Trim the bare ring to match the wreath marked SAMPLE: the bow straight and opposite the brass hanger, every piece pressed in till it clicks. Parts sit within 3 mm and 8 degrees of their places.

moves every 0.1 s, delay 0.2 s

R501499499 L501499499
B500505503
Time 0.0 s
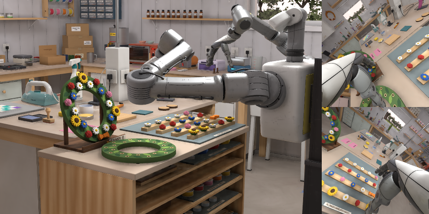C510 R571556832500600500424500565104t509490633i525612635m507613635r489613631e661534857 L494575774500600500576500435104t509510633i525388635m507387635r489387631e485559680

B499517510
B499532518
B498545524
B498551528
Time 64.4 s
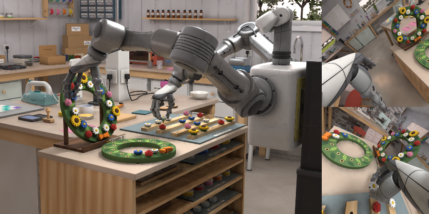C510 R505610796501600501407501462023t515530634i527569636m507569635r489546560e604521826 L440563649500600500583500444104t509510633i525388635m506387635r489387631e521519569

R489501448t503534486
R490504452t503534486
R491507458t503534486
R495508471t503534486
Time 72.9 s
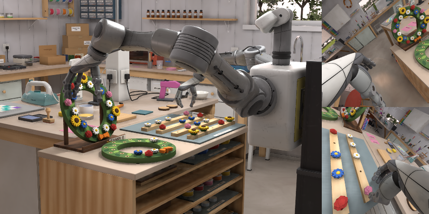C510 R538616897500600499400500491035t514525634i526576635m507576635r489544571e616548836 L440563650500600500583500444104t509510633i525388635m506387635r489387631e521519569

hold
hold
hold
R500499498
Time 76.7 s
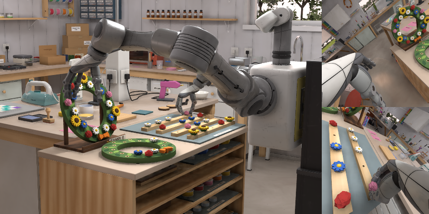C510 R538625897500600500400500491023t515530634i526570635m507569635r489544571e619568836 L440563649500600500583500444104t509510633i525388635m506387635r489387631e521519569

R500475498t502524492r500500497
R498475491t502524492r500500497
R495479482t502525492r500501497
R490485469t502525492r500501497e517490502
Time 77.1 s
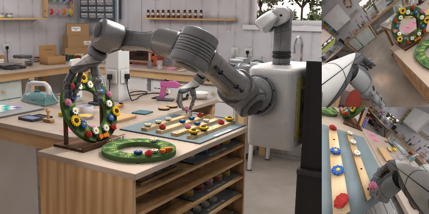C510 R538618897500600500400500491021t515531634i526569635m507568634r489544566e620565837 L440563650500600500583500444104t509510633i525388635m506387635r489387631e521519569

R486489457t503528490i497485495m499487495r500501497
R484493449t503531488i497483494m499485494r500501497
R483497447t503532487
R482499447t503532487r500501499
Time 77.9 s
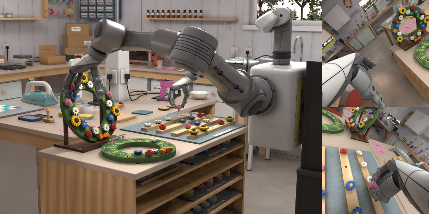C510 R525610862501600501400501491020t516532634i527569635m507568635r489546560e633560837 L440563649500600500583500444104t509510633i525388635m506387635r489387631e521520569

R482499447t503532487e485504499
R482499447t503532487e483507499
R482500447t503532487e479507499
R483500448t503532487 Le497503501
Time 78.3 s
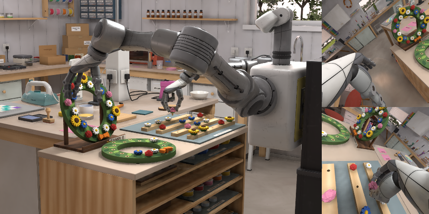C510 R516610839500600501400501491020t516532634i526569635m507568635r489546560e629560837 L440563649500600500583500444104t509510633i525388635m506387635r489387631e521519569

R482499448t503532487
R482498448499500501500t503532487
R483501448t503532487
R483499448t503532487
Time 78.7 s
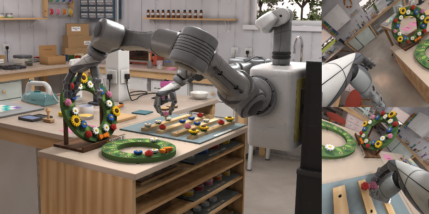C510 R507610816500600501400500491020t516532634i526569635m507568635r489546560e619562837 L440563649500600500583500444104t509510633i525388635m506387635r489387631e521519570

R483499448t503532487
R482500448t503532487
R483501448t503532487
R485504452t503532487
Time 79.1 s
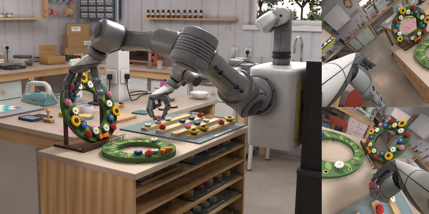C510 R500610796500600500400500491020t516532634i526569635m507568635r489546560e605566833 L440563649500600500583500444104t509510633i525388635m506387635r489387631e521519570

R487507459t503532487
R491508472t503532487
R496506485t503532487
R500503494t503532487
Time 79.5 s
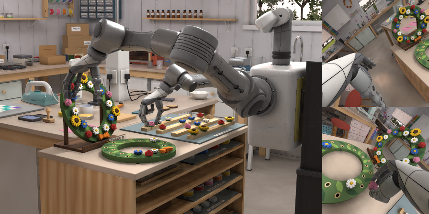C510 R492613772500600500400500491020t516532634i526569635m507568635r489546560e589571827 L440563649500600500583500444104t509510633i525388635m506387635r489387631e521519570

Rt503532487
R502500500t503532487
Rt503532487
Rt503532487
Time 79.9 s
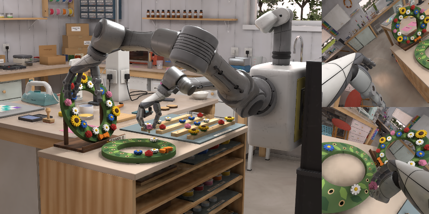C510 R490614768500600500400500491020t516532634i526569635m507568635r489546560e586573825 L440563649500600500583500444104t509510633i525388635m506387635r489387631e521519570

Rt503532487
R502499502t503532487
Rt503532487
Rt503532487
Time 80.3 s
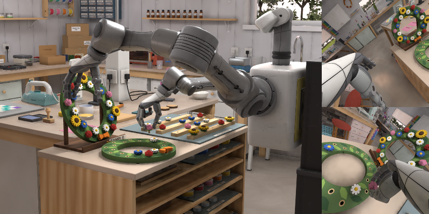C510 R490615768500600500400500491020t516532634i526569635m507568635r489546560e586574825 L440563649500600500583500444104t509510633i525388635m506387635r489387631e521519570

Rt503532487
Rt503532487
Rt503532487
Rt503532487
Rt503532487
Rt503532487
Rt503532487
Rt503532487
R501503501t503532487
R501511501t503532487
R502515500t503532487
R502514500t503532487
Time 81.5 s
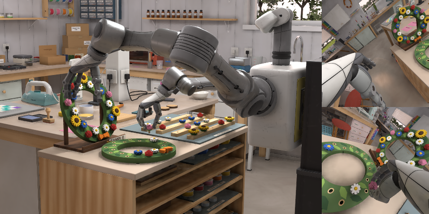C510 R490615768500600500400500491020t516532634i526569635m507568635r489546560e587574825 L440563649500600500583500444104t509510633i525388635m506387635r489387631e521519570

R501512500t503532487
R501511500t503532487
R502511500t503532487
R502513500t503532487
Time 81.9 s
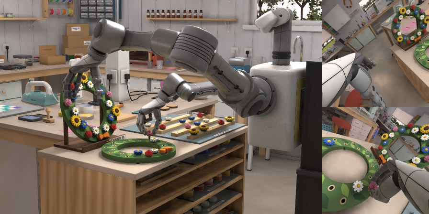C510 R490622768500600500400500491020t516532634i526569635m507568635r489546560e587578824 L440563649500600500583500444104t509510633i525388635m506387635r489387631e521519570

R501514500t503532487
R502512500t503532487
R502513500t504533487
R502513499t503532487i497483495
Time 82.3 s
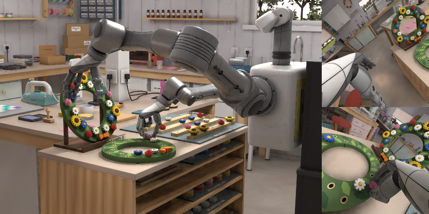C510 R490625769500600500400500491020t515532634i526569635m507567635r489546560e588581824 L440563649500600500583500444104t509510633i525388635m506387635r489387631e521519570

Rt503532487
Rt503532487
Rt503532487
R502510500t502519494i498491497m499492497
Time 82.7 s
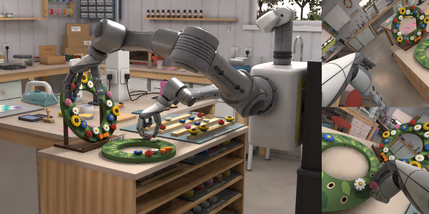C510 R490626769499600500400499491020t516532633i526568635m507567634r489546560e588582824 L441563649500600500583500444104t509510633i525388635m506387635r489387631e521519570

R502504500t500502500i500499500m500499500e499498500
R502501499t500499500i500501500m500501500
R502500499
R503497500i500501500m500501500
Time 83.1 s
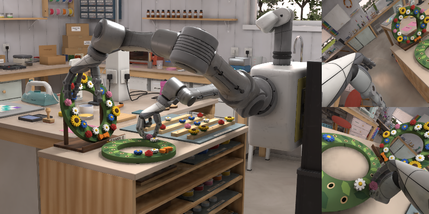C510 R490626769500600500400500491023t515530634i527569635m507568634r489546560e587581824 L440563649500600500583500444104t509510633i525388635m506387635r489387631e521520570

R503493500t500500499i500501500
R502488500t500497500i500504500m500503500
R501481500
R503477503500499500500t499497501i500504500m500504500r500500501
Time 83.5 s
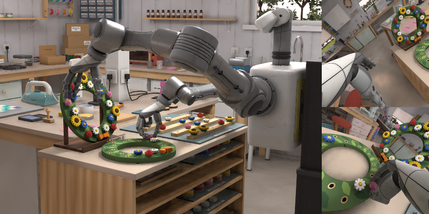C510 R490625768500600500400500491026t515529633i527571636m507571635r489546560e587580824 L440563649500600500583500444104t509510633i525388635m506387635r489387631e521519570

R508479508500496500500t499496500i499504500m500506500r500498505
R515483516500492500500r500499506
R522486527500488500500t500498500r500499506
R528490535500486500500i500501500r500499506
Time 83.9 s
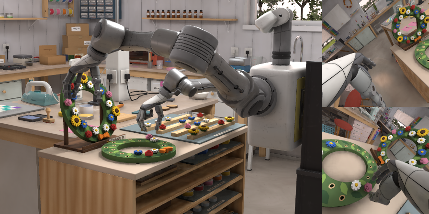C510 R492616771500600500401500487036t514524634i526577635m507577635r489545564e589574826 L440563649500600500583500444104t509510633i525388635m506387635r489387631e521519570

R531495538500485500500
R533498539500484499500m500500501
R533499540499484499500
R532499540499485500500e536482508
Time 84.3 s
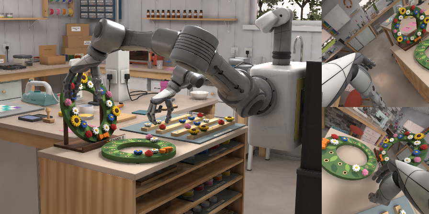C510 R504613785500600501406500466039t514523634i526578636m507578635r489544571e605568833 L440563649500600500583500444104t509510633i525388635m506387635r489387631e522519570

R532500540500485500500e534484506
R532500540500485499500e529491504
R533500540500484499500
R532499539500484499500
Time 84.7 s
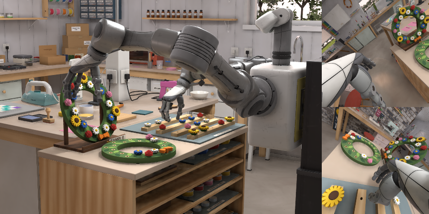C510 R518613802499600501416500445039t514523634i526578636m507578636r489544571e622560837 L440563649500600500583500444104t509510633i525388635m506387635r489387631e521519570

R532500539499484499500
R533500540499484499500
R533501540500485499500
R531503538500485499500
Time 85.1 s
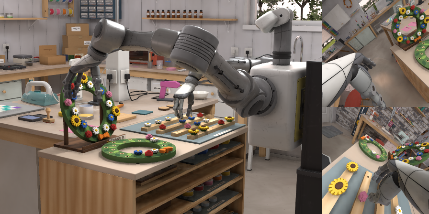C510 R532613819499600500432499427039t514523634i526578636m507578636r489544571e633559837 L440563649500600500583500444104t509510633i525388635m506387635r489387631e521519570

R528505535500486499500e502500500
R523506527500489499500
R515506518501492499500
R509505509
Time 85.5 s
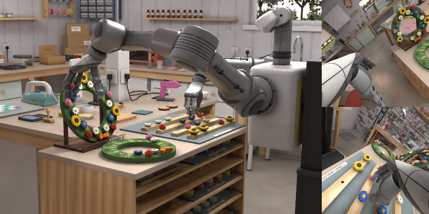C510 R544614835499600499449499414039t514523634i526578636m507578636r489544571e639559837 L440563649500600500583500444104t509510633i525388635m506387635r489387631e521519570

hold
R502500500500500499500
hold
hold
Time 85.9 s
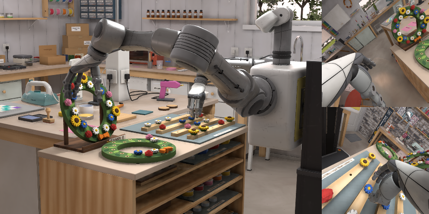C510 R548616838499600500453500412039t514523634i526578636m507578636r489544571e639559837 L440563649500600500583500444104t509510633i525388635m506387635r489387631e521519570

hold
hold
R500500499
hold
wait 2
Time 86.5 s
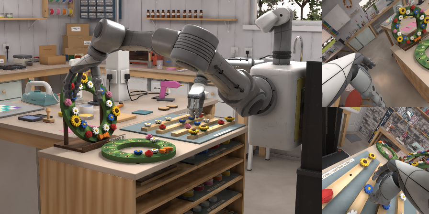C510 R548616838500600500453500412039t514523634i526578636m507578636r489544571e639559837 L440563649500600500583500444104t509510633i525388635m506387635r489387631e521519570

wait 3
R500507498
R500516497
R500519497
R501516499t500501501i500498500m500497500
R501511500t501504501i500495500m500494500
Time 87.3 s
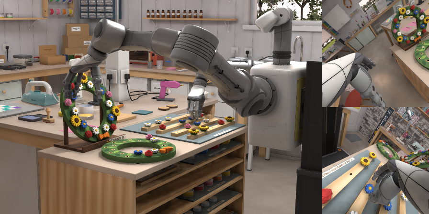C510 R547620838500600500453500412039t514523634i526578636m507578636r489544571e638561837 L440563649500600500583500444104t509510633i525388635m506387635r489387631e521519570

R501506499i500495500m500494500
R501502499t501506500i500494500m500494500
Rt501506500i500495500m500494500
Rt501506500i500494500m500497500
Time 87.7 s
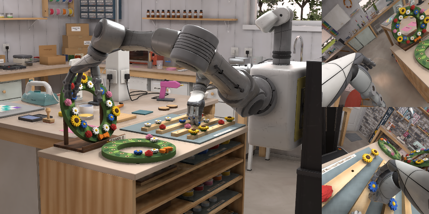C510 R547625837500600500453500412031t515526635i526574636m507573636r489544571e638564837 L440563649500600500583500444104t509510633i525388635m506387635r489387631e521519570

Rt501508498i499496499m500496498
Rt502521493i498491497m499490495r500500498
R501499500t504533487i497485494m499484492r500500497
R501494500t504535486i498483494m499483492r500500497
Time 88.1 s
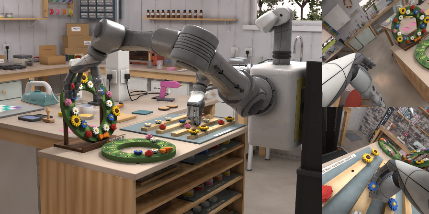C510 R547625837500600500453500412025t515529635i526571636m507570636r489544571e638564837 L440563649500600500583500444104t509510633i525388635m506387635r489387631e521519570

R501488499t504534486i498481493m499482492r500500497
R501481499t503534486i497481494r500500497
R500476498t503534486m500482492r500500497
R495476494t503533486r500501497
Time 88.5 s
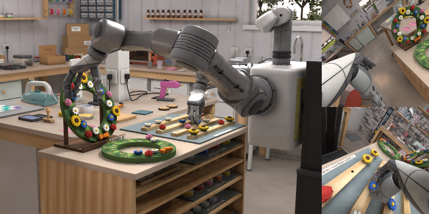C510 R547624838500600500453500412022t515531634i526570635m506569635r489544568e638563837 L440563650500600500583500444104t509510633i525388635m506387635r489387631e521519570

R489480487500499500500t503533486r500501497e489492500 Le496505500
R479485476t503533486r500501497e481495501
R471489466t503533487r500501498
R467493460t503533487
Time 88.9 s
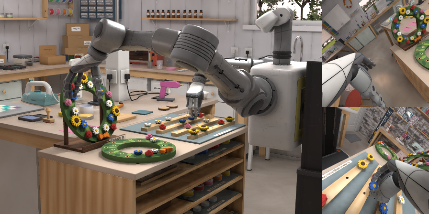C510 R545613835500600500454500411022t515532634i526570636m506569635r489545563e637559837 L440563649500600500583500444104t509510633i525388635m506387635r489387631e521519570

R465497459t503533486r500501499
R464499458t503533486e465505497
R465499459t502533486
R465499458t502533487
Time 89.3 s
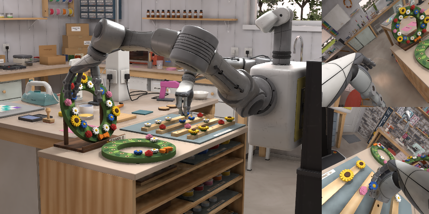C510 R530610819501600500454500411022t515531634i526570636m506569635r489546561e625561837 L440563649500600500583500444104t509510633i525388635m506387635r489387631e521519570

R465500458t502533487
R465499459t502533487
R465499459t502533487e460503487
R464499459t502533487e458502484
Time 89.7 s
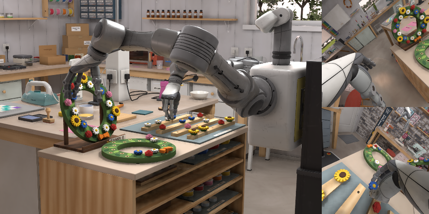C510 R516611803501600500454500411022t515531634i526570636m506569635r489546560e608563835 L440563649500600500583500444104t509510633i525388635m506387635r489387631e521519570

R464500459t502533487e457503481
R465500459t502533487e458501479
R466501460t502533487
R468504463t502533487
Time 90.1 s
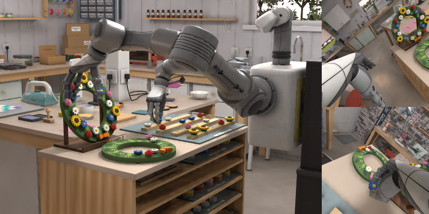C510 R497611783501600500454500411022t515531634i526570636m506569635r489546560e590564828 L440563649500600500583500444104t509510633i525388635m506387635r489387631e522519570

R473508468t502533487
R482508478t502533487i497481493
R490507489t501533487
R497504496t501533487
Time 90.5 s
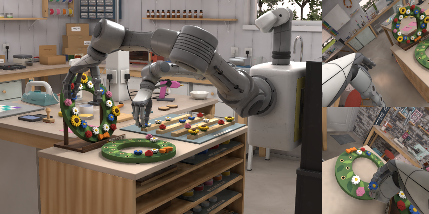C510 R483613767501600500454500411022t515531634i526570636m506569635r489546560e574565818 L440563649500600500583500444104t509510633i525388635m506387635r489387631e522519570

Rt501533486
Rt501534486
Rt501534486
Rt501534486
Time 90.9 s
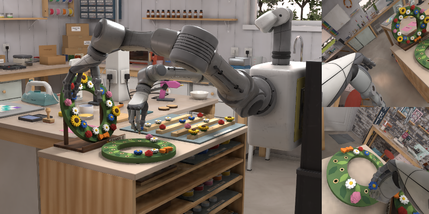C510 R480615763500600500454500411022t515531634i526570635m506569635r489546560e571567816 L440563649500600500583500444104t509510633i525388635m506387635r489387631e522519570

Rt501534486
R502499501t501533486
Rt501533486
R502499501t501534487
Rt501534487m500483493
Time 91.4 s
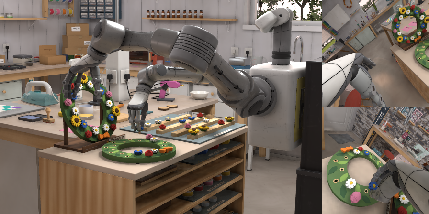C510 R480615763500600500454500411022t515531634i526569635m506569635r489546560e571567816 L440563649500600500583500444104t509510633i525388635m506387635r489387631e522519570

Rt501534487
Rt501534487
Rt501534486
Rt501534486i497484494
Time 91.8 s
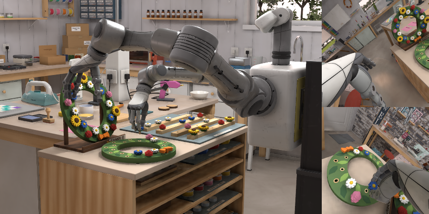C510 R480615764500600500454500411021t515531634i526568635m507569636r489546560e572567816 L440563649500600500583500444104t509510633i525388635m506387635r489387631e522519570

Rt501534487m498482492
Rt500533487
Rt500533487
R501502500t500534487
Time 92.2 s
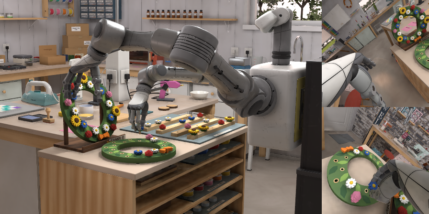C510 R480615764500600500454500411021t515531634i525568635m506569636r489546560e572567816 L440563649500600500583500444104t509510633i525388635m506387635r489387631e522519570

R501509500t500534487
R501515500t500534487
R501515500t500534486
R501512500t500534486
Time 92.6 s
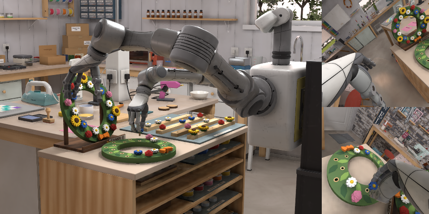C510 R480618764500600500454500411021t515531634i525569635m506569636r489546560e572568816 L440563649500600500583500444104t509510633i525388635m506387635r489387631e522519570

R501510500t500534486
R502510500t500534487
R502511501t499534487e498504498
R501512501t499534487
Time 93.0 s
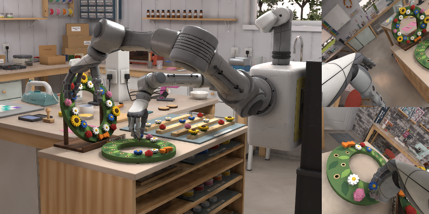C510 R480623763500600500454500411022t515531634i525570635m506568636r489546560e571571815 L440563649500600500583500444104t509510633i525388635m506387635r489387631e522519570

R501511501t499534486
R501513501t499534487
Rt504535486
Rt504535486
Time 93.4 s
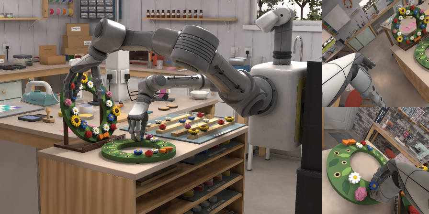C510 R480626763499600500454499411022t515530634i525569635m505568635r489546560e572573815 L441563649500600500583500444104t509510633i525388635m506387635r489387631e521519570

Rt504535486
Rt504535486
R501509501t502520494i499490497m500491496
R501504501t500502500i500499500m500499500
R502500501t500499500i500501500m500501500
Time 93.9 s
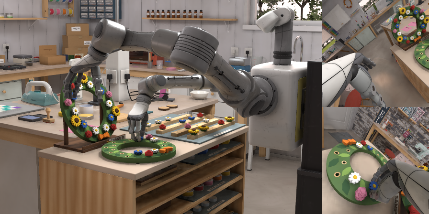C510 R480626763499600500454499411022t515530634i526569635m505568635r489546560e571573815 L441563649500600500583500444104t509510633i525388635m506387635r489387631e521520570

R502499501
R502497501i499500500m500501500
R502493501t500499500i499500500
R502487501t499496500i499504500m500504500
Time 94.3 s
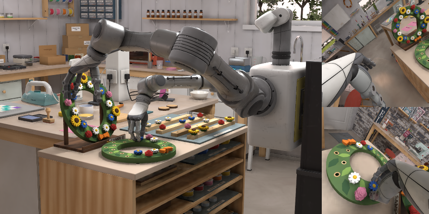C510 R479626763500600500454500411026t515528634i526572635m505570635r489546560e571573815 L440563649500600500583500444104t509510633i525388635m506387635r489387631e521519570

R501480500i500505500m501506500r500498505
R503478503t500498500i500504500m501505500
R507479509500502500500t500499500r500499506
R513482519500504500500i500499500r500499505e513487512
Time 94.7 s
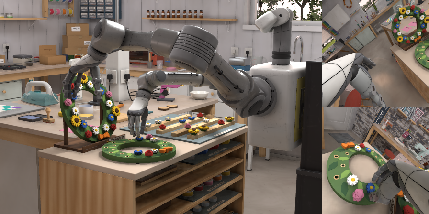C510 R480620764500600500454500411035t514525634i525576635m506575635r489545563e572570816 L440563649500600500583500444104t509510633i525388635m506387635r489387631e522519570

R520486531500505500500i500499500r500499505
R526491540500505500500
R529496544500506500500
R529498545499506499500
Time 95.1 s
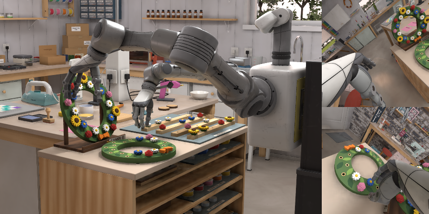C510 R486613774500600500449500414036t514524634i525576635m506576635r489543570e579565821 L440563649500600500583500444104t509510633i525388635m506387635r489387631e522519570

R528499546499506499500e533498516
R528500545500506499500e535494515
R529499545501506500500
R529500546500507500500r500500501
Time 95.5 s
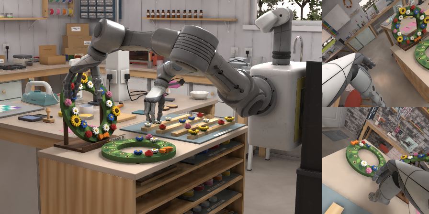C510 R498612794500600500441499419036t514524634i525576635m506576635r489543571e595564830 L440563649500600500583500444104t509510633i525388635m506387635r489387631e522519570

R528499546500506499500
R529500545500506499500
R528499545500506500500e529494506
R529500546500506500500
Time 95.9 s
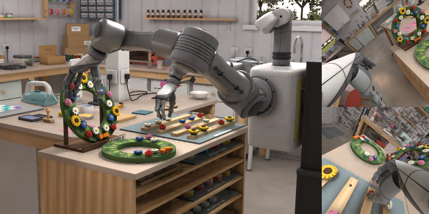C510 R510612813500600500434500425036t514524634i525576635m506576635r489543572e611563835 L440563649500600500583500444104t509510633i525388635m506387635r489387631e521520570

R529499544500506499500
R529500545500507499500
R528499545501507500500
R528499545501506500500e517494501
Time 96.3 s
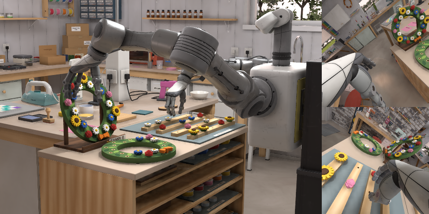C510 R523612833500600500427499432036t514524634i525576635m506576635r489543572e624561837 L440563649500600500583500444104t509510633i525388635m506387635r489387631e521520570

R528500545500506499500
R528500545500506499500
R528500544500506500500
R529499545501507500500
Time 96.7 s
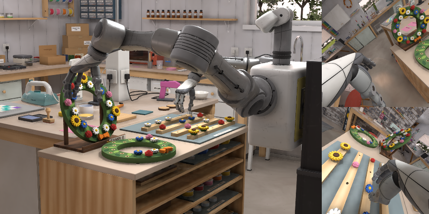C510 R535613853500600499420500440036t514524634i525576635m506576635r489543572e633559837 L440563649500600500583500444104t509510633i525388635m506387635r489387631e521519570

R528500544501507500500
R527501543501506499500e497499500
R525505539500505499500e493501500
R520506531500505500500
